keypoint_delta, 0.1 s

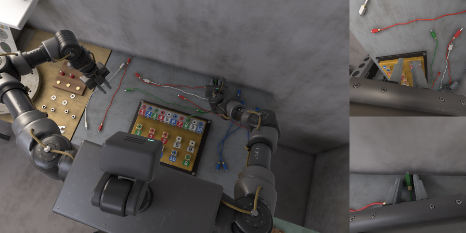R 164 1223 573, 6 59 80, 100 0 -7, 26. L -353 1041 464, 22 95 -21, 69 0 73, 21. Base. Camera 1238, -4 95 30, 100 4 0

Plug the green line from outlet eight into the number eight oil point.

R500502501525502496475502500 L500500501 B500500500
